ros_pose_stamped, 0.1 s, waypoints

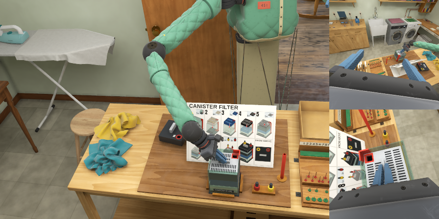R 923 -395 174, 15 59 -80, 97 -25 0, 5. L 666 133 705, 75 -51 -43, -61 -78 -14, 110. Base. Camera 1973 -524 1394, -76 -6 -64, 3 99 -14
right_pose: {position: {x: 0.9233, y: -0.3954, z: 0.1737}, orientation: {x: -0.749, y: -0.580, z: -0.253, w: 0.196}}
right_gripper: {position: 0.0048}
left_pose: {position: {x: 0.6656, y: 0.1326, z: 0.7048}, orientation: {x: 0.785, y: -0.313, z: 0.522, w: 0.117}}
left_gripper: {position: 0.1100}
base: {forward: 0.0000, left: 0.0000, turn_left: 0.000}

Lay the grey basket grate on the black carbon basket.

right_pose: {position: {x: 0.9233, y: -0.3954, z: 0.1677}, orientation: {x: -0.750, y: -0.581, z: -0.253, w: 0.192}}
right_gripper: {position: 0.0000}
left_pose: {position: {x: 0.6651, y: 0.1328, z: 0.7050}, orientation: {x: 0.784, y: -0.313, z: 0.523, w: 0.117}}
base: {forward: 0.0003, left: 0.0004, turn_left: 0.000}
